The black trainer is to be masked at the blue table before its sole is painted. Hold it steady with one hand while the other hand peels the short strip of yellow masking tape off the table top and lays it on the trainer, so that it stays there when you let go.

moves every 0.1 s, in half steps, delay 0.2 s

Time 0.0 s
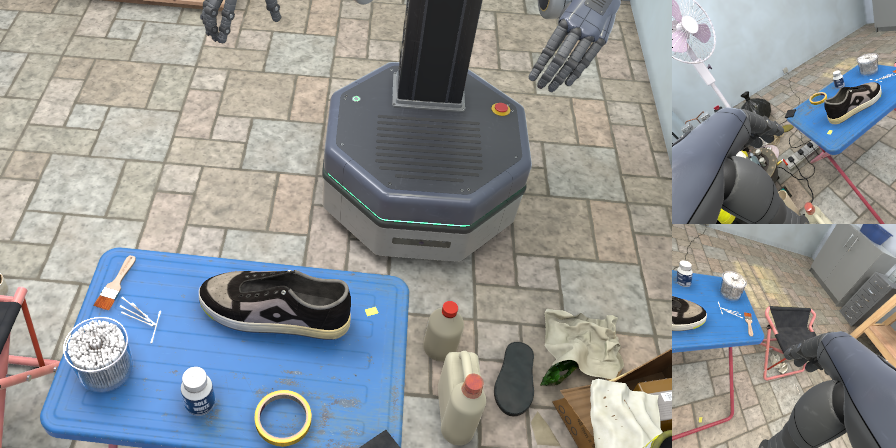C550 R471693518504598480425490435096t515488623i521606624m504606625r487607622l472604602e518707582 L591688491463592488538528588096t515512623i521394624m504394625r487393622l472396602e620707570

hold
R499500502 Lm500502500
Li498500500m500519499r500511501l500502501
L501498503i496500500m500544485r500542494l502524507
R502498501 Li495500500m502554462r502563467l506554496
Lm502540457r503549448l507560468
Li498500500m502516470r502522458l505537455
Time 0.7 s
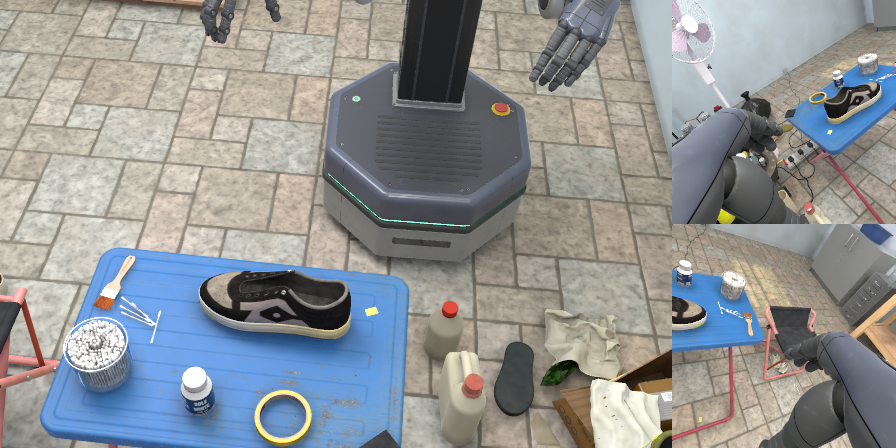C550 R471693518504598480425490435096t515488623i521606624m504606625r487607622l472604602e518707582 L590688491463592488538527588091t515512623i519395624m504418622r487411622l472403606e620707570

Ll501510466
Lm500501494l500500486
Lt500499500i500501500m500500496r500499495l500499494
R496492486497496497500 L487494489497502495500t500491501i500509501m500500497
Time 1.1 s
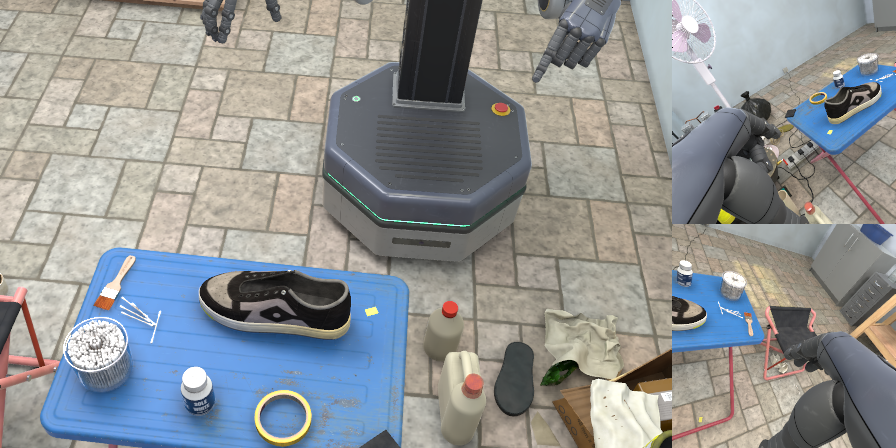C550 R471693518504598480425490435096t515488623i521606624m504606625r487607622l472604602e518707581 L591688491463592488538527588072t515512623i515395624m506456579r490461571l479462566e620707570

R490482459494490494500 L463486471495506490500t500486501i500512501
R487474432491484489500 L444480454495510484500t500486499i500515495
R484468415488480485500 L433476442494512479500t500488493i500514489
R482464410486480485500 L426472437490512478500t500487485i500513483
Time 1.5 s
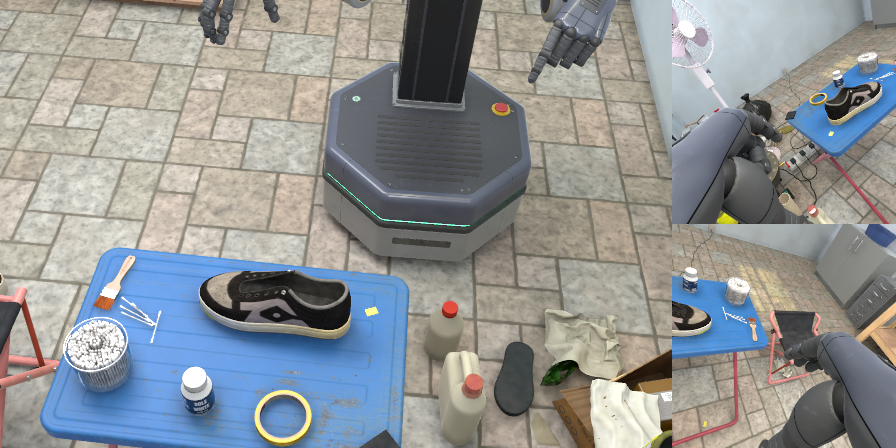C550 R470691514507597478427490432096t515488623i521606624m504606625r487607622l472604602e514707576 L587686488466593487541528587059t515504624i515404625m506456575r490460567l478461560e620706564

R482464410484480484500 L424470437490512478500t501490485i501511488
R483464410484480486500 L424470437491514476500t501489489i501510494
R484464408484478486500 L426472437491514476500t501489495i501510499
R483464406484478484500 L426472437490514478500t501490498i501505500
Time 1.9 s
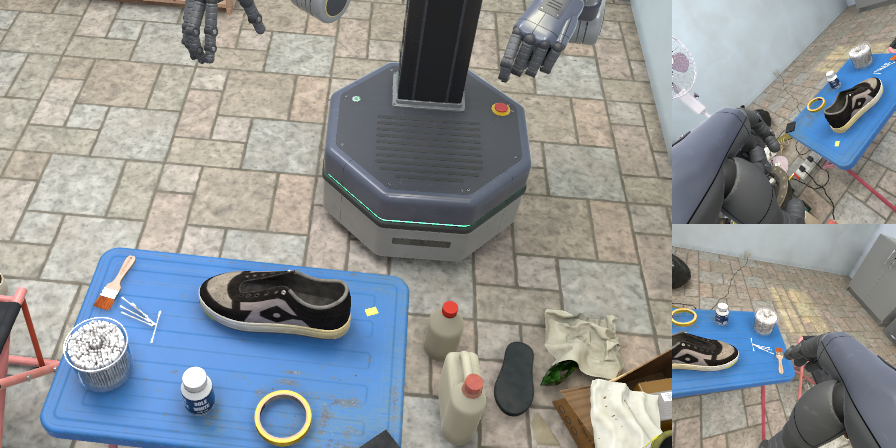C550 R467683494522593471437491423096t515488623i521606624m504606625r487607622l472604602e500703559 L571681474481597484553524581032t516486611i516423609m506456575r490460566l478461560e617701541

R482464408484480484500 L424472437490514478500t501492500i501505500
R482464408484480486500 L424472437490512478500t500502500i501503499m500500499r500500499
R483464406485480487500 L426474437490512478500t500496498i501509496m500500497r500500497l501500498
R483464406486480485500 L428474436490514478500t500499500i500501500m500501500r501500500l501500500
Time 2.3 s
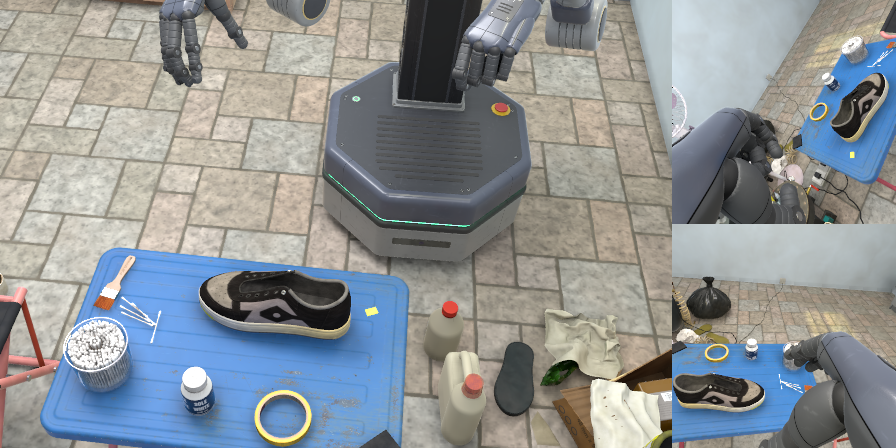C550 R463675472538586467450489414096t515488623i521606624m504606625r487607622l472604602e490695546 L555675459497598480566517573015t517474606i517432608m506456575r490460566l478461560e610688522

R483464406484480484500 L427474436490514478500t500498500m500500501r500500501
R483466410484480486500 L430474439490514480500t500498499i500502500m500500501r500500501l500499500
R486468415485482487500 L434476444492512480500t501490496i502510496m500500497r500500497l500500498
R487472424487486489500 L442480451493510483500t500500501i499499501m500500501r499500500l500500501
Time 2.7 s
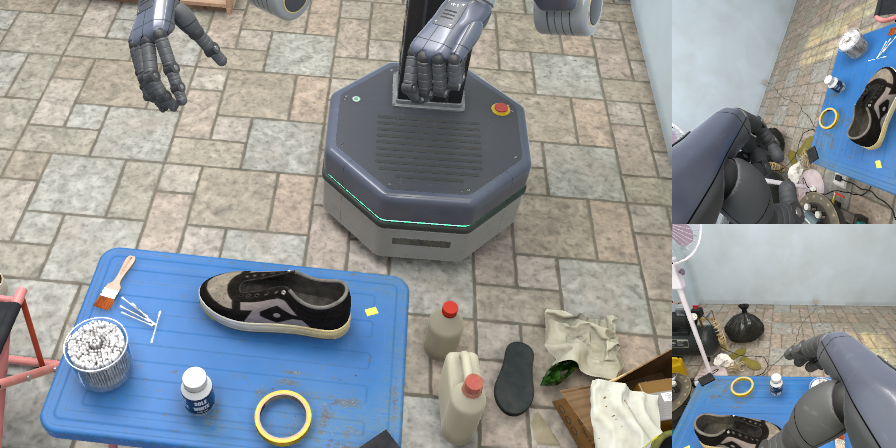C550 R460667451554577466463485408096t515488623i521606624m504606625r487607622l472604602e482683534 L539669445513595473575508566011t517472606i518435607m506457574r490460566l479461559e599672510

R490476436488488492500 L451484458492510487500i499495502m500500501r500500501l500500501
R495484458494492494500 L469488473494508492500l500500501
R499494485 L489494490
L501500498
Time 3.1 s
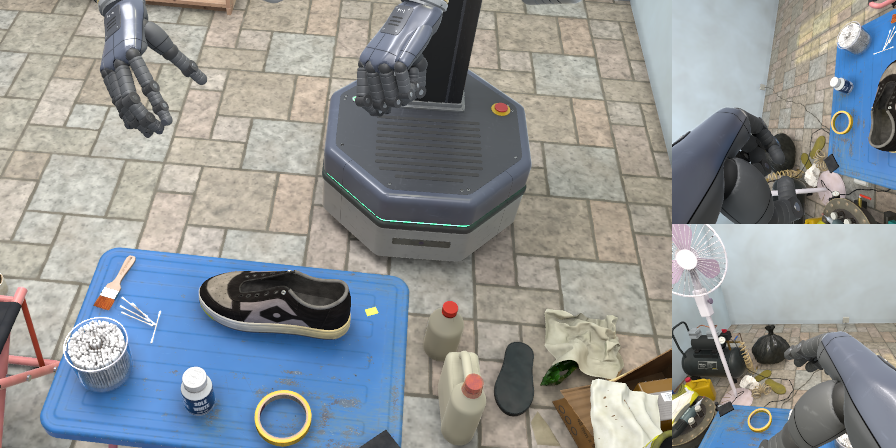C550 R457661434565568467474479406096t515488623i521606624m504606625r487607622l472604602e477668524 L525664433524591467581501559008t517470606i518437607m506457574r490460566l479461560e588654506

hold
R502498501
hold
hold
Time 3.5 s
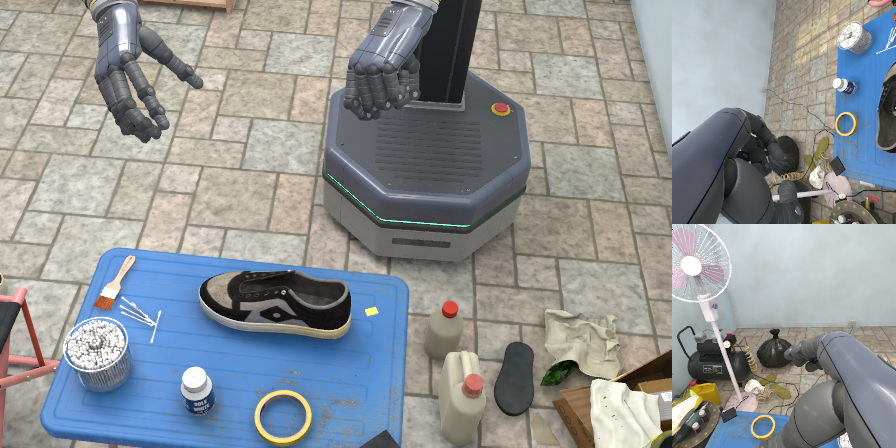C550 R457660432566567467475478406096t515488623i521606624m504606625r487607622l472604602e476665523 L524664431524591465582500558011t517472607i518434608m506457574r490460566l479461560e587652506

L503500503
hold
hold
hold
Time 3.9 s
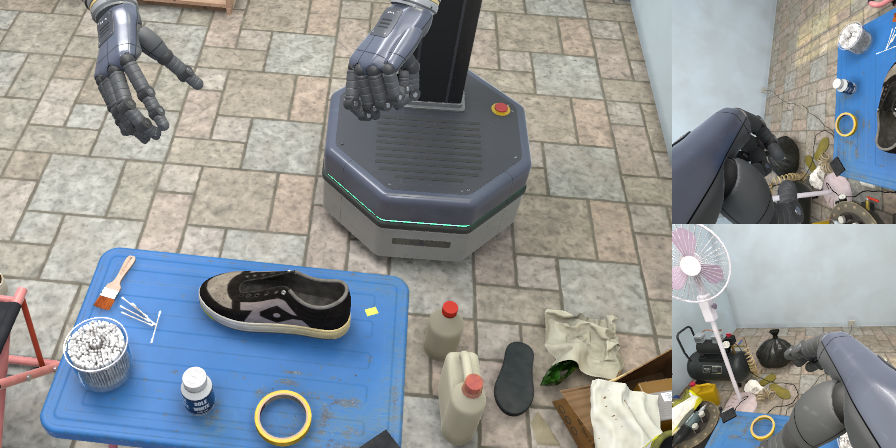C550 R457660431566567467475478406096t515488623i521606624m504606625r487607622l472604602e476665523 L524664431524591465582500558011t517472607i518434608m506457574r490460566l479461560e587652506

R501500503 L503500503
R501506503e497508501 L503506503e498504499
R501514503e497516501 L501514503e498512499
R501522503e498522499 L502522501e498520499
R504528501e500528500 L502528501e498526499
R504534501e500534500 L503536503e498534499
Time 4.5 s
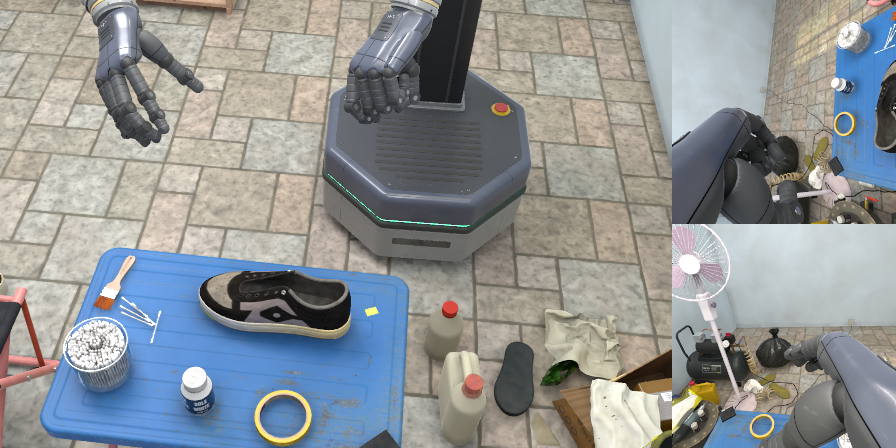C550 R456662431566567467475478406096t515488623i521606624m504606625r487607622l472604602e476668524 L524666431524591465582500558011t517472607i518434608m506457574r490460566l479461560e587654506

R504540501e500538500 L503542503e500538500
R501544503e502540501 L501544503e500540500
R501542503e500540500 L501542503e497538501
R503540503e500538500 L501540503e497538501
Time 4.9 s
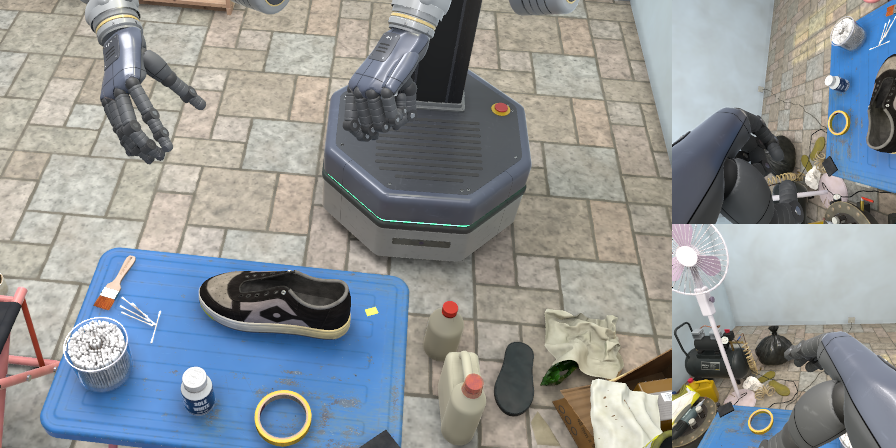C550 R457670431566567467475478406096t515488623i521606624m504606625r487607622l472604602e476675524 L524674431524591466582500558011t517472607i518434608m506457574r490460566l479461560e587662506

R501534503e500534500 L502534501e498534499
R502532501e499534497 L502532501e498534499
R502534501e499538497 L503536503e498536499
R504538501e500540500 L503540503e498538499
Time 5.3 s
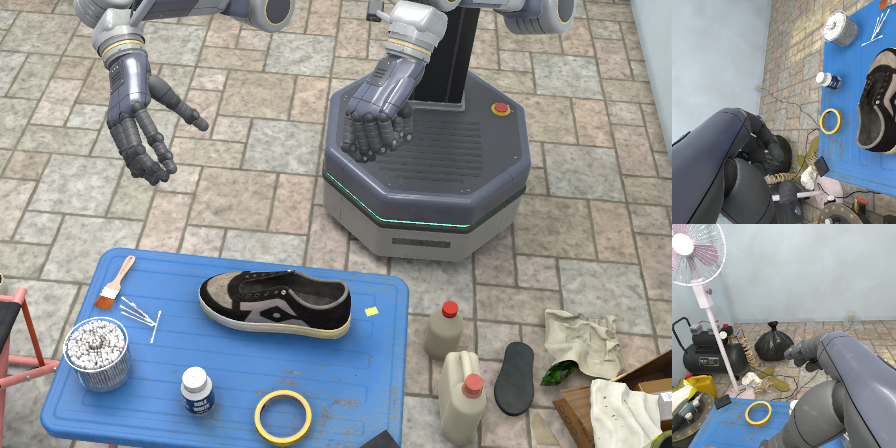C550 R457680431566567467475478406096t515488623i521606624m504606625r487607622l472604602e476684524 L524684431524591465582500558011t517472607i518434608m506457574r490460566l479461560e587671506

R503536503e500538500 L502536501e498536499
R501538503e500538500 L502536501e498536499
R501538503e499538497 L501538503e498536499
R502538501e500538500 L501540503e498540499
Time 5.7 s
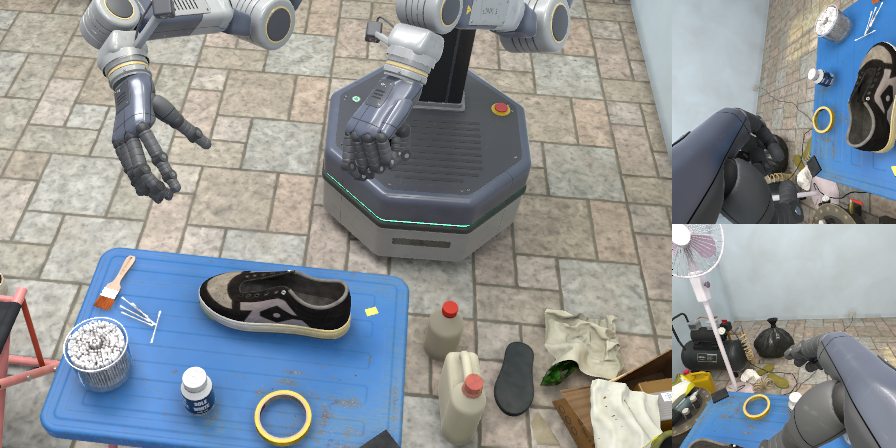C550 R457689431566567467475478406096t515488623i521606624m504606625r487607622l472604602e476693524 L524692431524591465582500558011t517472607i518434608m506457574r490460566l479461560e587680506

R502536501e498538499 L502538501e498538499
R501538503e500540500 L501540503e498540499
R501538503e501540498 L503538503e498538499
R502540501e500540500 L503540503e498540499
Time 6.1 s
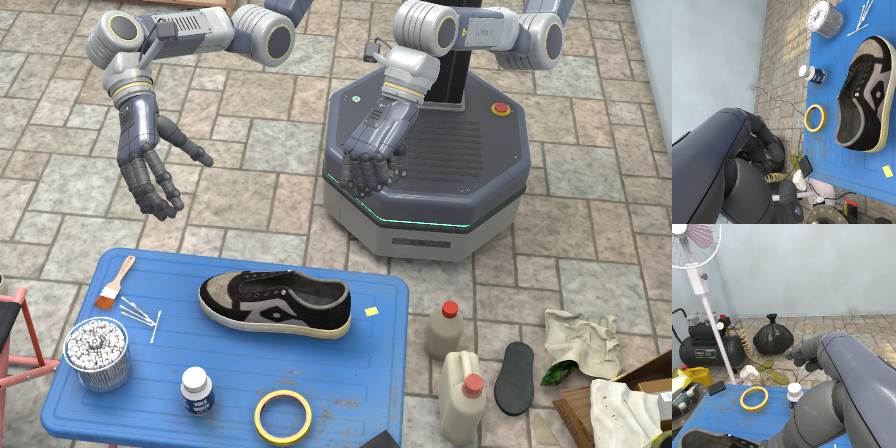C550 R457698431566567467475478406096t515488623i521606624m504606625r487607622l472604602e476702524 L524702431524591465582500558011t517472607i518434608m506457574r490460566l479461560e587689506

R502538501e500540500 L502538501e498538499
R501540503e500540500 L502540501e498538499
R503536503e500538500 L501538503e498536499
R501538503e500538500 L501538503e497538501
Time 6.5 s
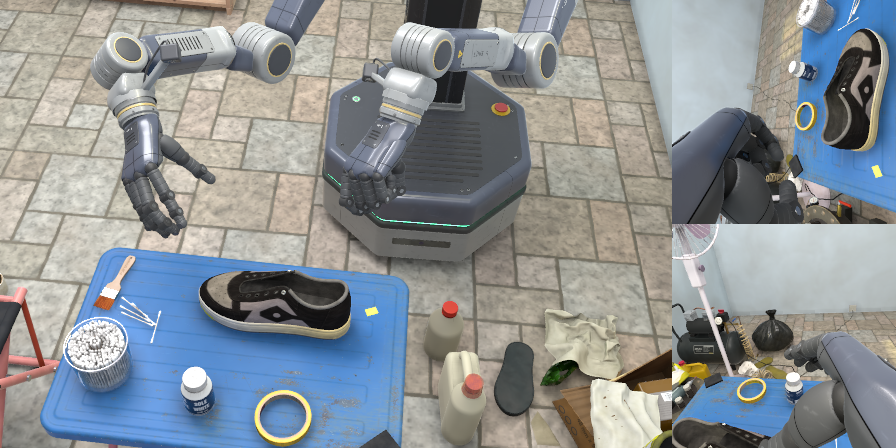C550 R457707431566567467475478406096t515488623i521606624m504606625r487607622l472604602e476712524 L524711431524591466582500558011t517472607i518434608m506457574r490460566l479461560e587698506

R502536501e501538498 L502536501e498536499
R502540501e500540500 L502540501e498540499
R502538501e500540500 L502540501e500540500
R501538503e500540500 L501538503e498538499
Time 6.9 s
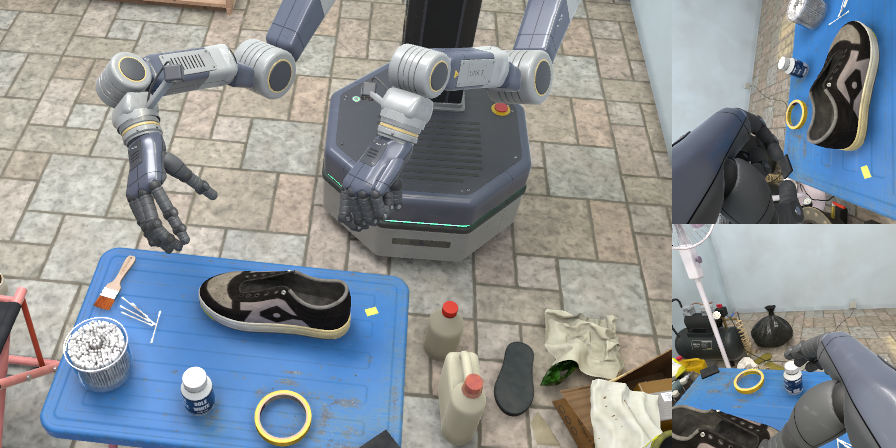C550 R457716431566567467475478406096t515488623i521606624m504606625r487607622l472604602e476721524 L524720431524591465582500558011t517472607i518434608m506457574r490460566l479461560e587707506

R501538503e500540500 L501538503e498538499
R502538501e500540500 L501538503e498540499
R502538501e500540500 L502540501e498540499
R501538503e500540500 L502540501e498540499
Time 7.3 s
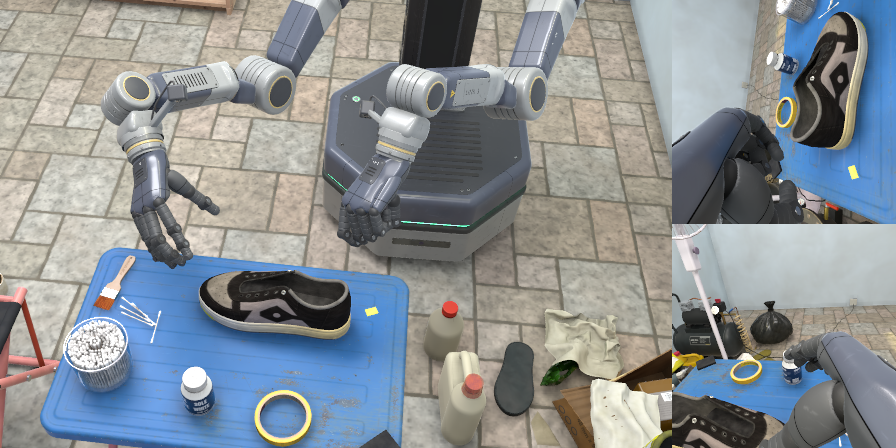C550 R457725432566567467475478406096t515488623i521606624m504606625r487607622l472604602e476730524 L524729431524591465582500558011t517472607i518434608m506457574r490460566l479461560e587716506

R501540503e500540500 L501540503e500540500
R502538501e500538500 L501538503e498538499
R502530501e499536497 L502532501e498534499
R502522501e499530497 L502524501e496528499
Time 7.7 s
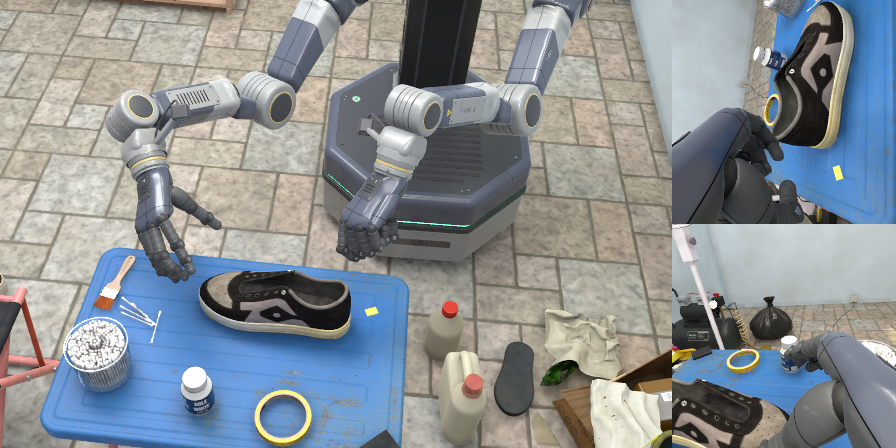C550 R457735432566567467475478406096t515488623i521606624m504606625r487607622l472604602e476739524 L524738431524591465582500558011t517472607i518434608m506457574r490460566l479461560e587726506

R501514503e499520497 L501514503e498518499
R501506503e500510500 L501506503e498508499
hold
hold
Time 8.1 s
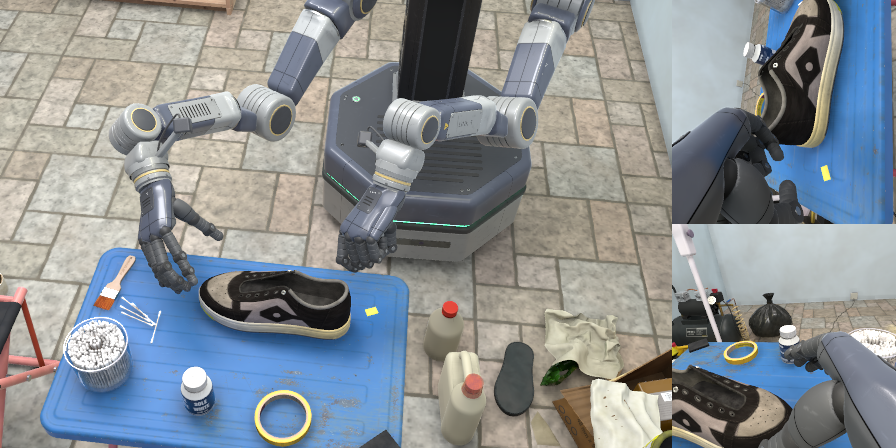C550 R457740431566567467475479406096t515488623i521606624m504606625r487607622l472604602e476746524 L524744431524591465582500558011t517472607i518434608m506457574r490460566l479461560e587732506

R513518498498500499500
R525536494
R530544491
R531542489499502502500
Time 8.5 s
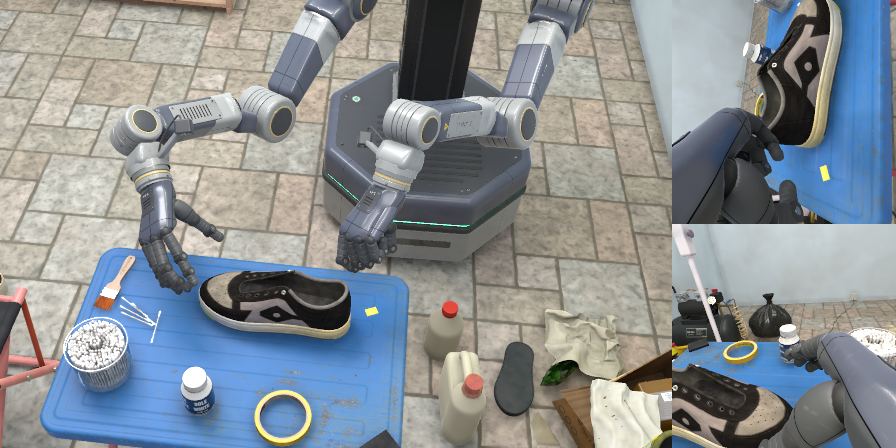C550 R458742431566567466475478406096t515488623i521606624m504606625r487607622l472604602e477747524 L524744431524591465582500558011t517472607i518434608m506457574r490460566l479461560e587732506

R532538487
R532532487
R527524488
R520518492
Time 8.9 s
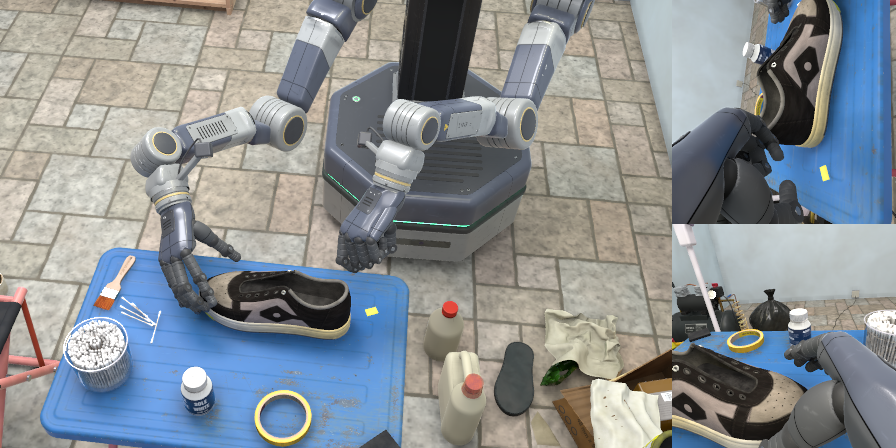C550 R464752429566567466474478406096t515488623i521606624m504606625r487607622l472604602e482754525 L524744431524591465582500558011t517472607i518434608m506457574r490460566l479461560e587732506

R512510496
hold
hold
R501498503
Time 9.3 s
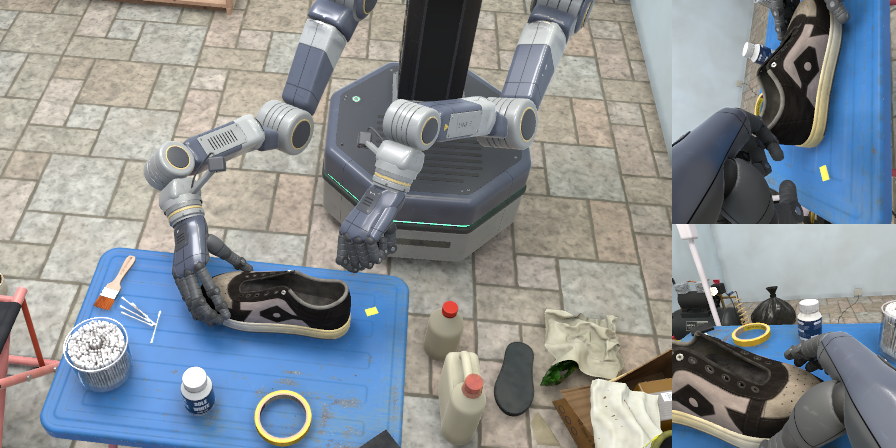C550 R469756426566567466474478406096t515488623i521606624m504606625r487607622l472604602e485756525 L524744431524591465582500558011t517472607i518434608m506457574r490460566l479461560e587732506

Rt500504501i500496501m500496500r500496500l500497502
Rt500512501i500488501m500488500r500488500l500491505
Ri500486501m500488500r500488500
Rt500512500i500489500m500488500r500488500l501491504
Rt500499500i500502500m500488500r500488500l501490503
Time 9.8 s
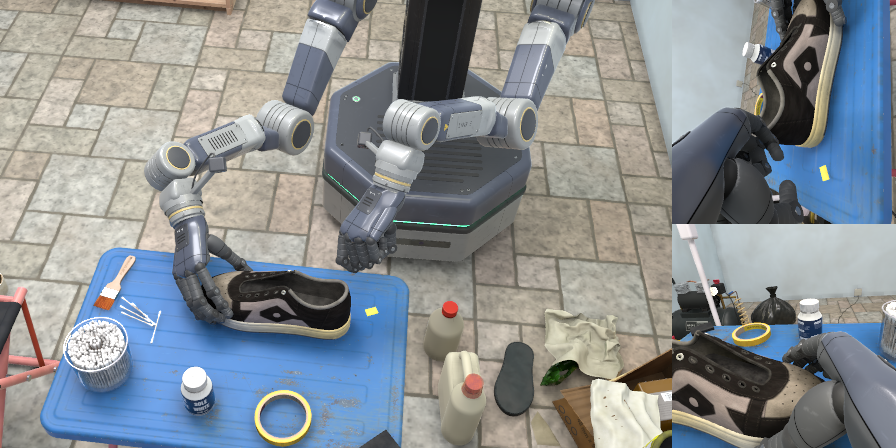C550 R469756426566567466474478406086t515496624i521596626m504598625r488598622l472598606e485756525 L524744431524591465582500558011t517472607i518434608m506457574r490460566l479461560e587732506

Rt500504501i500499500m500501500r500496500l500496502
Rt499510501i500496500m500501500r500501500
Rt499517502i500493501r500501500
Rt500515501i500494501m500498500r500498500
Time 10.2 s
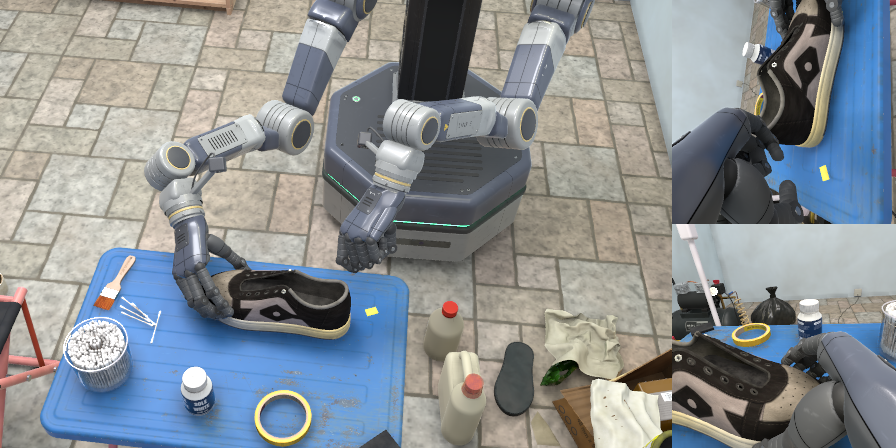C550 R469756426566567466474478406082t516496624i521594625m504592625r487590622l472590609e485756525 L524744431524591465582500558011t517472607i518434608m506457574r490460566l479461560e587732506

Rt500513501m500496500
Ri500493501
hold
Rr500496500
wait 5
R502496501
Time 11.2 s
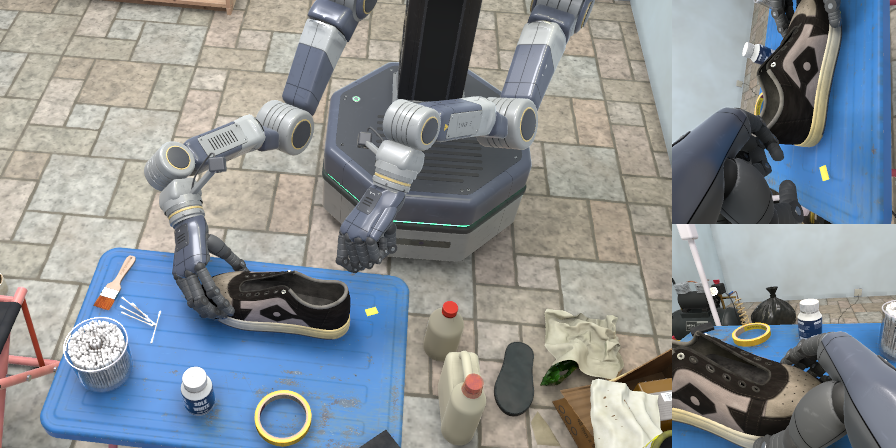C550 R469756426566567466474477406077t515500625i521592626m504592625r487590622l472591609e485756525 L524744431524591465582500558011t517472607i518434608m506457574r490460566l479461560e587732506

Rt502511501i499494500m500498500r500497500
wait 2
R501496504500506500500t502512501r500497500
R501496509500514500500t502513501
R501496511500516500500m500498500
R499498508500516500500t502513500i500494500
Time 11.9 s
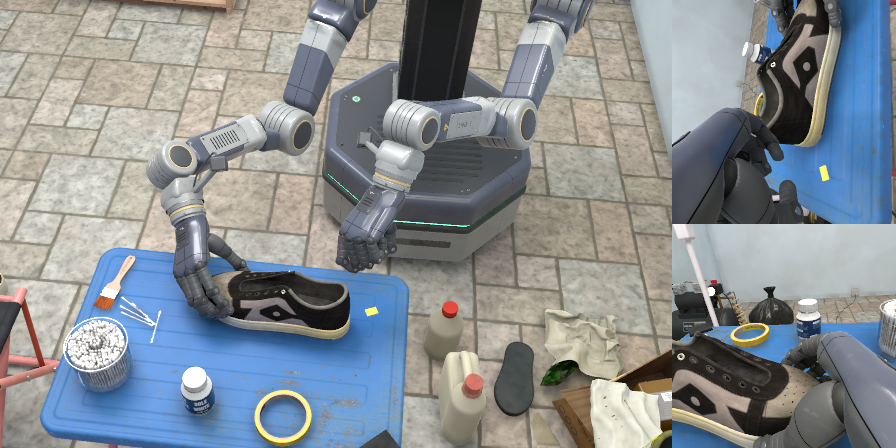C550 R469756427565567464471478407076t515500625i521592626m504592626r487590622l472591609e485757526 L524744431524591465582500558011t517472607i518434608m506457574r490460566l479461560e587733506

R499498508500516500500
R499496508500516500500
R499496508500518500500t502514501i500493501m500497500l501499500
R499496508498516499500m500496500l501498500
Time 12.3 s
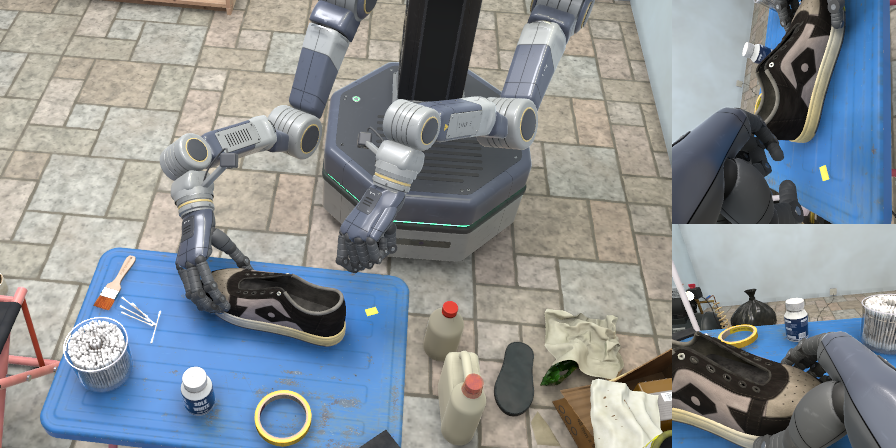C550 R468756428560567457460478411076t516501625i521592625m504592626r487590622l472591609e489763529 L524744431524591465582500558011t517472607i518434608m506457574r490460566l479461560e587732506

Rt502514500i500492500
R501496503500502500500
hold
hold
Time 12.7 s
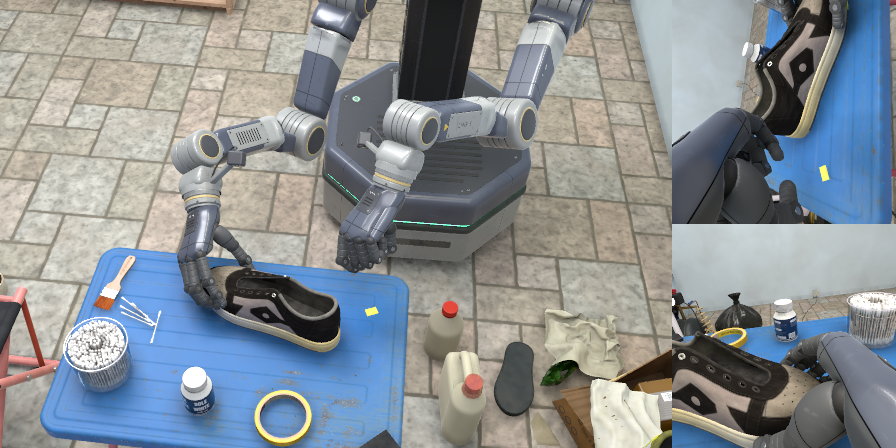C550 R468756429556567451453477415075t516501625i521591626m504591626r487589622l473589609e492766531 L524744431524591465582500558011t517472607i518434608m506457574r490460566l479461560e587732506

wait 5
L506518496
L508538488
L509548484501498498500
L509544484
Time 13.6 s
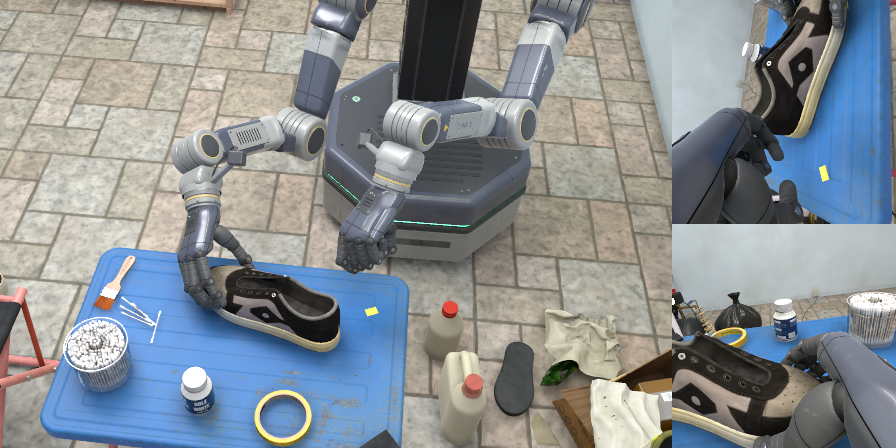C550 R468756429556567451453478415075t516501624i521591625m504591626r487589622l473589609e492766531 L524746431524591465582500558011t517472607i518434608m506457574r490460566l479461560e587733506

L508544488
L508542490
L504538493
L503530499
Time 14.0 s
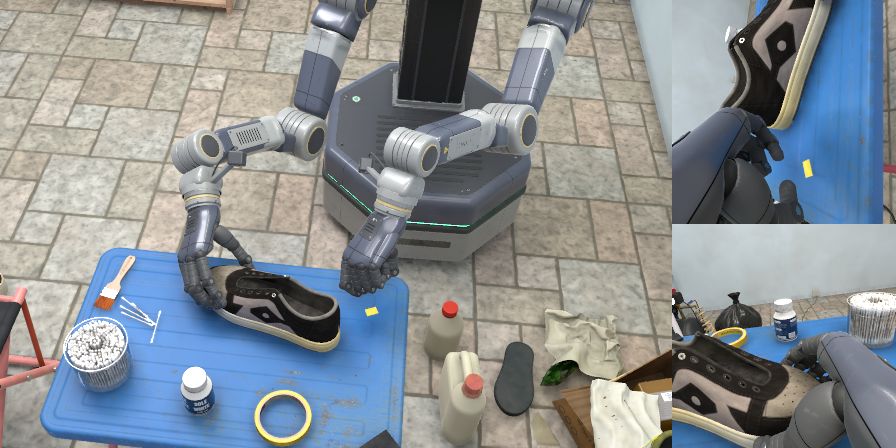C550 R468756429556567451453478415075t516501624i521591625m504591626r487589622l473589609e492766531 L526757427525591466581499559011t517472607i518434608m506457574r490460566l479461560e588737507

L501514503
hold
hold
L500498500
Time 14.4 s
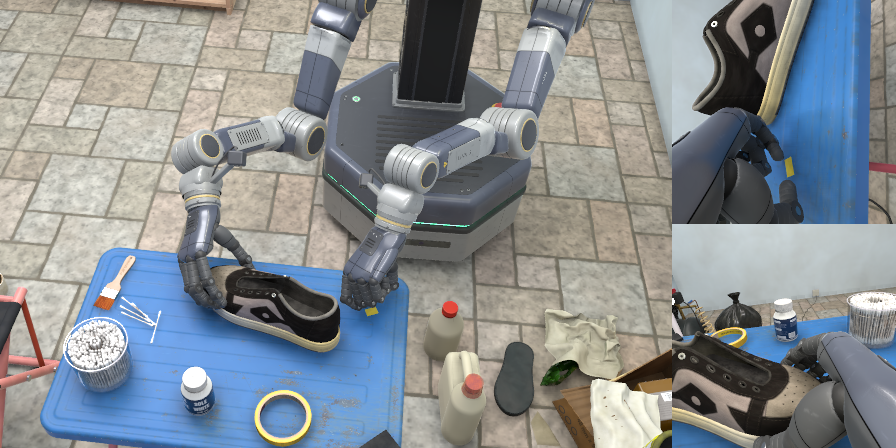C550 R468756429556567451453478415075t516501624i521591625m504591626r487589622l473589609e492766531 L526763426525591466581499559011t517472607i518434608m506457574r490460566l479461560e589740507

hold
L500498500
L503502497
L504504493
L503506491
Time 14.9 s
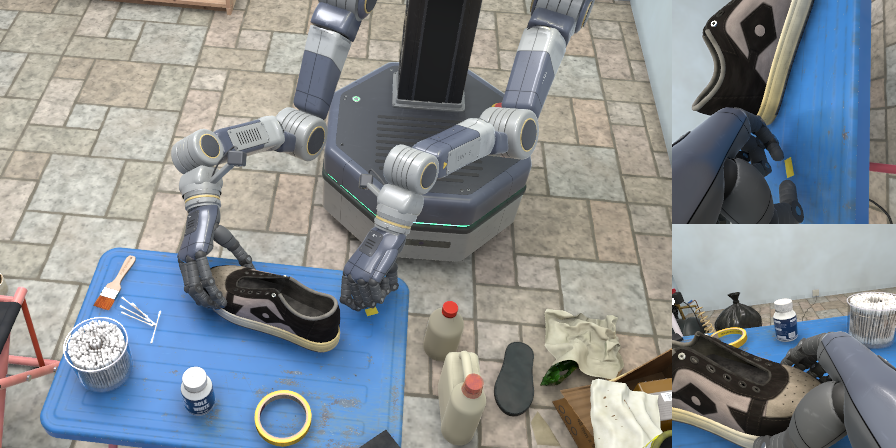C550 R468756429556567451453478415075t516501624i521591625m504591626r487589622l473589609e492766531 L526764426525591466581499559011t517472607i518434608m506457574r490460566l479461560e589740507

L503504492
L502504494
L502502494
L501500496
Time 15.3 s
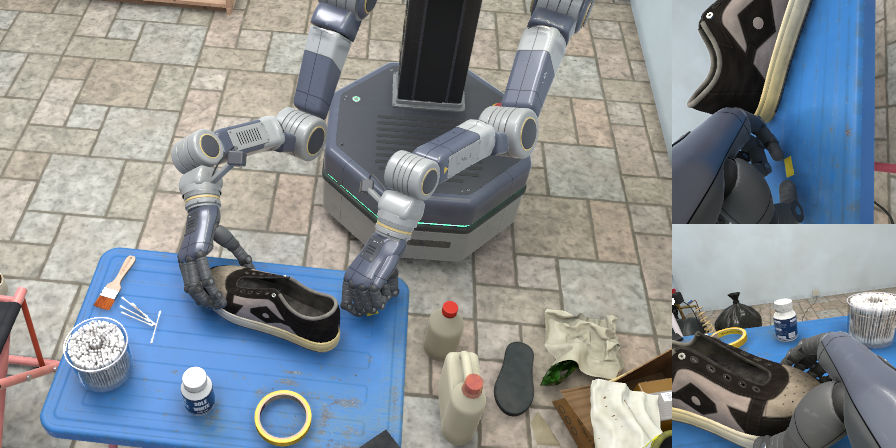C550 R468756429556567451453478415075t516501624i521591625m504591626r487589622l473589609e492766531 L527765424525591466581499558011t517472607i518434608m506457574r490460566l479461560e589739507

L503500497
L503502497
hold
L501500498
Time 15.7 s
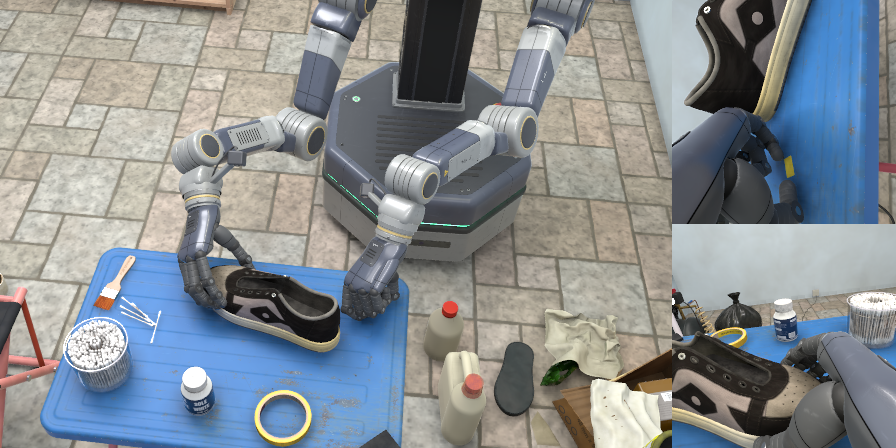C550 R468756429556567451453478415075t516501624i521591625m504591626r487589622l473589609e492766531 L527766423525591466581499558011t517472607i518434608m506457574r490460566l479461560e589738507

L501502496
L503502497
L503504497
L503506497
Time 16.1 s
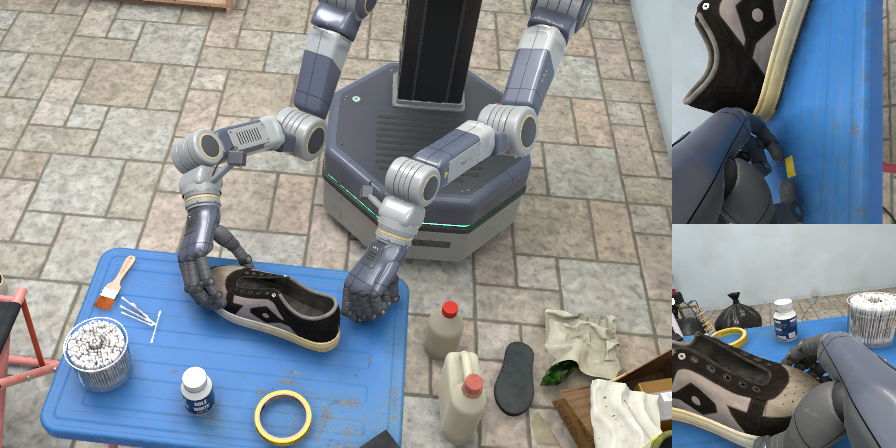C550 R468756429556567451453478415075t516501624i521591625m504591626r487589622l473589609e492766531 L527766422525591466581500558011t517472607i518435607m506457574r490460566l479461560e588738507

L503506497
R502498501 L502498501t501500500i500499501
L503500505
Li499499502
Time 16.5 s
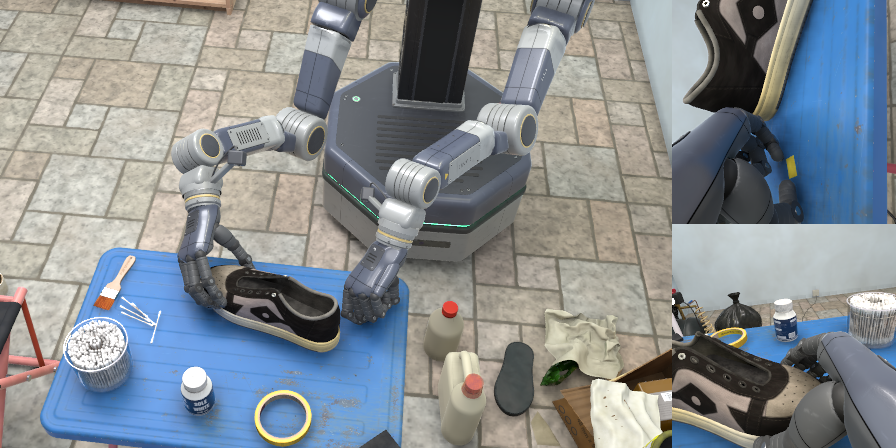C550 R468756429556567451453478415075t516501624i521591625m504591626r487589622l473589609e492766531 L527766421525591466581500558011t517472606i518435607m506457574r490460566l479461560e588737507

hold
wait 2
L503504503
L502506507497500501500
L501508511497500503500
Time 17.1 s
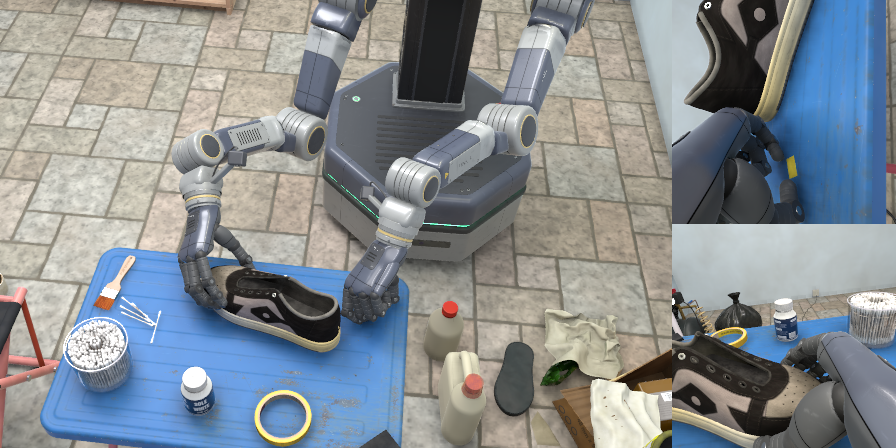C550 R468756429556567451453478415075t516501624i521591625m504591626r487589622l473589609e492766531 L527766422525591466581500558011t518472606i517435608m506457574r490460566l479461560e588737507

L497508508
L495508503
L493508502i499500500
L491508501i500499500
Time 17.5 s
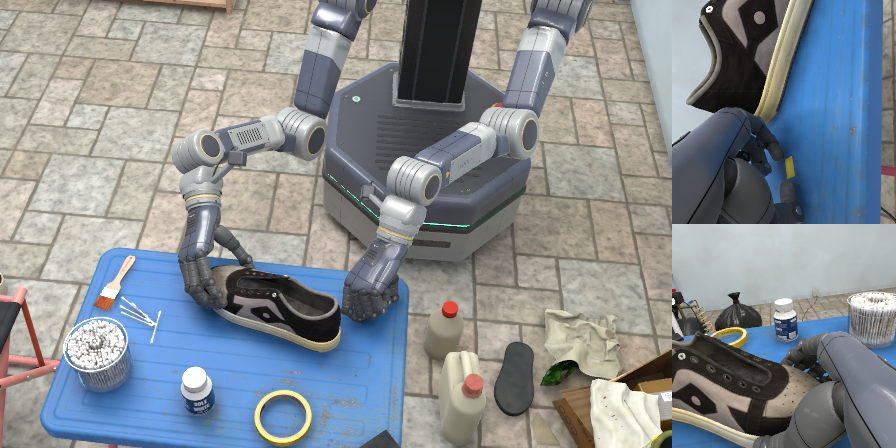C550 R468756429556567451453477415075t516501624i521591625m504591626r487589622l473589609e492766531 L526766422523590464581503559011t518472606i517434608m506457574r490460566l479461560e589740507

L492508499t500500501
L490508499
hold
hold
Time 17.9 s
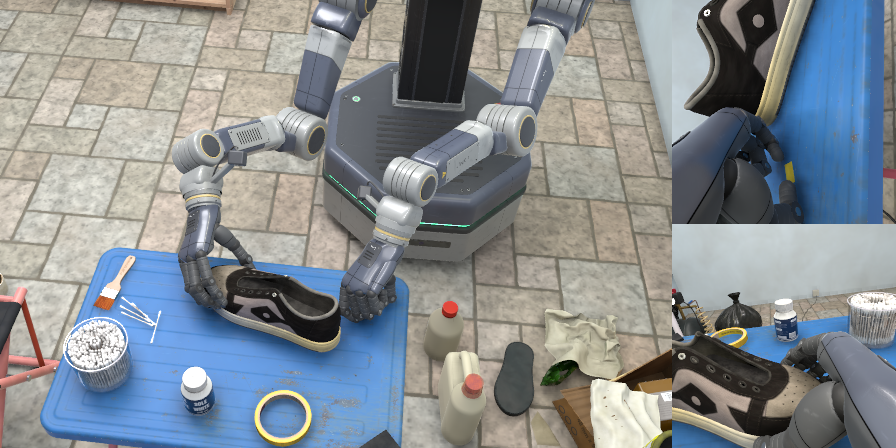C550 R468756429556567451453477415075t516501624i521591625m504591626r487589622l473589609e492766531 L525766422524590464581502558011t517472606i518435607m506457574r490460566l479461560e588738507

L496510501499500502500t501497499
hold
hold
Lt503496499
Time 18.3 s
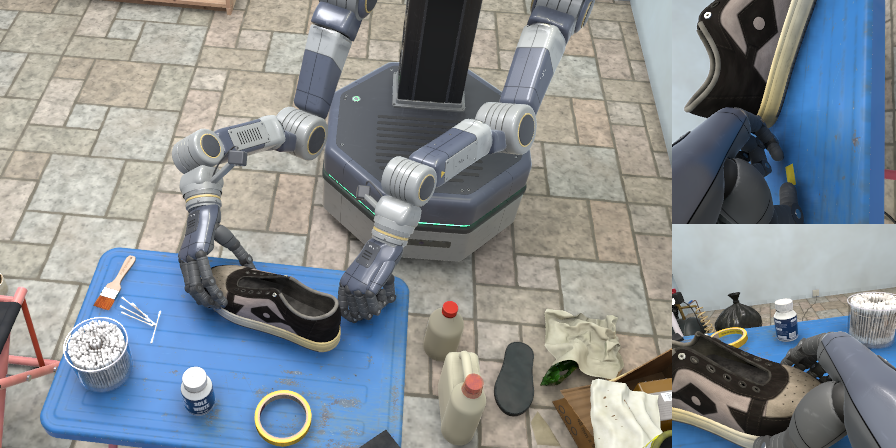C550 R468756429556567451453478415075t516501624i521591625m504591626r487589622l473589609e492766531 L525766422524590464581502558013t516474607i517434608m506457574r490460566l479461560e587737507

L496508501499500502500t502497499i500501500
L496508501496504505500t502495498i501503499m500500499r500500499l500500499
L496506501492506510500t502493498i501505498m500500497r500500497l500500497
L496504501491506514500t502492497i501505497m500500497l501500497
L497504501491506514500t502497500i499498501m500500502r500500501l500500501
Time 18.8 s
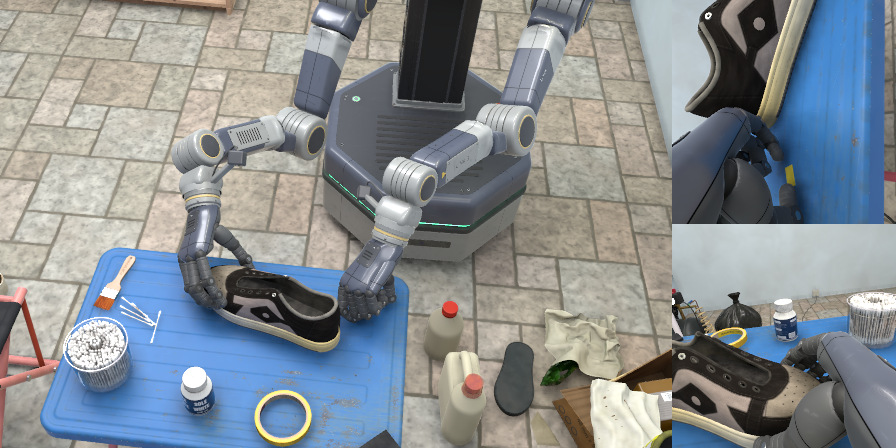C550 R468756429556567451453477415075t516501624i521591625m504591626r487589622l473589609e492766531 L524766422522590463582504557013t516475607i518435608m506457574r490460566l479461559e588739507

L497504501491508514500t502496499i499496502m500500502l500500502
L497502501492506512500m500500502
L499504502493504508500t503496498m500499501
L499504502496502507500t503496498
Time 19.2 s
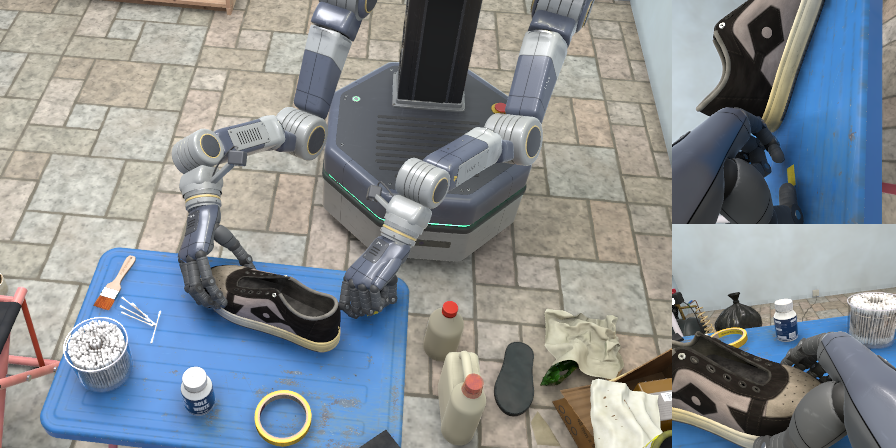C550 R468756429556567451453477415075t516501624i521591625m504591626r487589622l473589609e492766531 L524765422511589456584515552012t516474607i518436607m506457573r490460565l479461559e593746509

L499504502496502505500m500500501
L497504501496502505500
L497504501496504507500t503496499
L499502504495504509500
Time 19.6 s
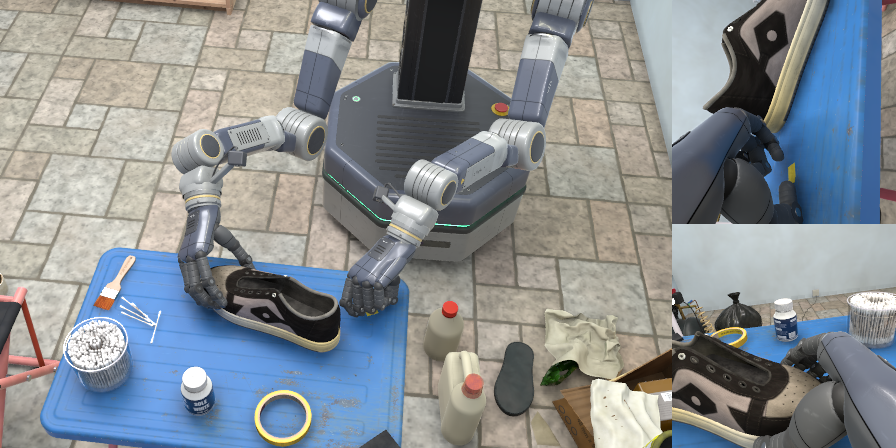C550 R468756429556567451453478415075t516501624i521591625m504591626r487589622l473589609e492766531 L525765422507588453584520550012t517472606i518435608m506456574r490460566l478461559e596750510

hold
L501502503500500500500
Lt503497500
L499502502503498499500
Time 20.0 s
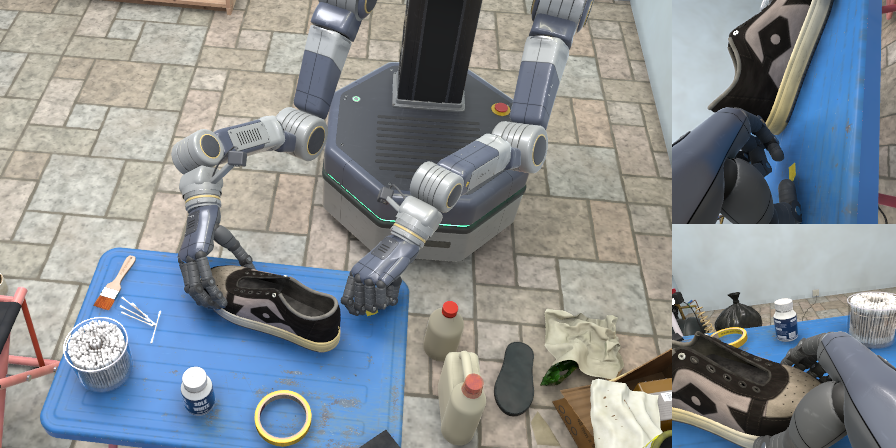C550 R468756429556567451453478415075t516501624i521591625m504591626r487589622l473589609e492766531 L525765422502587451584525547011t517471606i518435608m506457575r490460566l478461559e597752511

L499500502503498497500
Lt502499501
hold
L497500503500498500500
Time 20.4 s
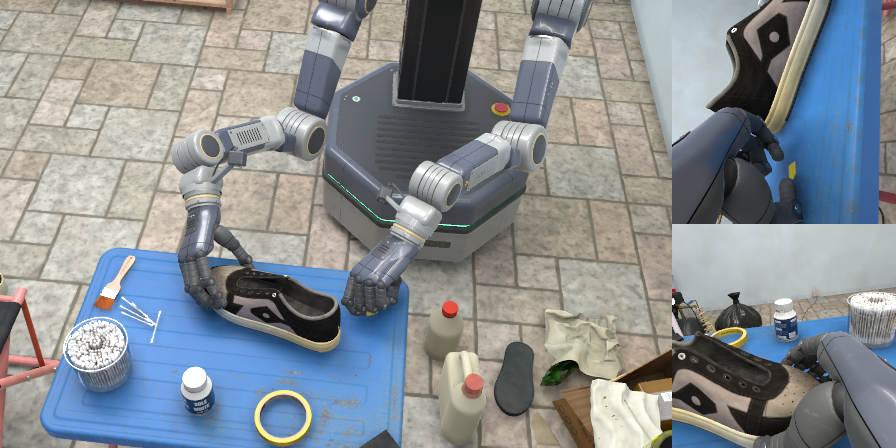C550 R468756429556567451453478415075t516501624i521591625m504591626r487589622l473589609e492766531 L525765422504588452584522549009t518470606i518435608m506457575r490460566l478461559e597751510

Lt501500500
L499500502500500500500
L499500502t501501500
hold
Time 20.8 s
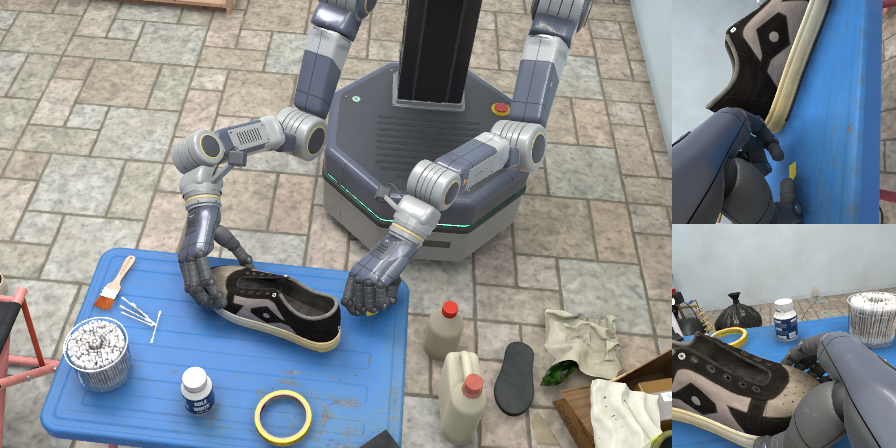C550 R468756429556567451453478415075t516501624i521591625m504591626r487589622l473589609e492766531 L525765422505588452584522549009t518470607i518435608m506457575r490460566l478461559e596751510

L497500501503498497500
L496502499507496492500
L496502499508494490500t501501500
L496504499506494489500
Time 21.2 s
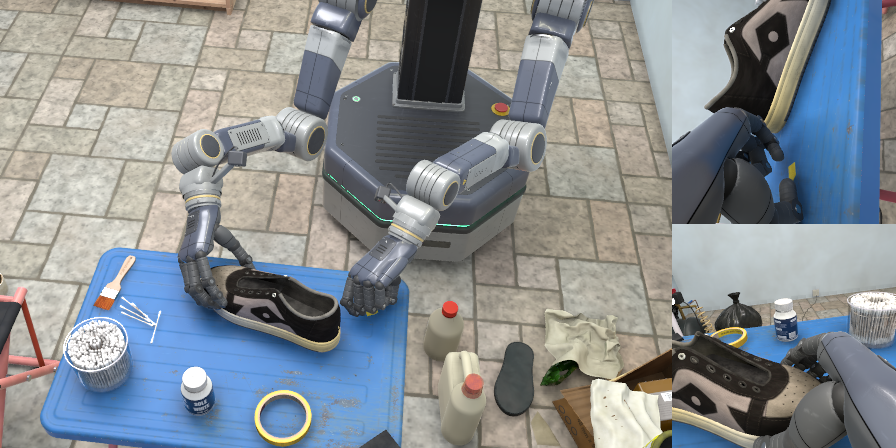C550 R468756429556567451453478415075t516501624i521591625m504591626r487589622l473589609e492766531 L525765422506588454584520550010t518471606i518435608m506457575r490460566l478461559e596750510

L496504499505494491500
L497506501507494492500
hold
hold
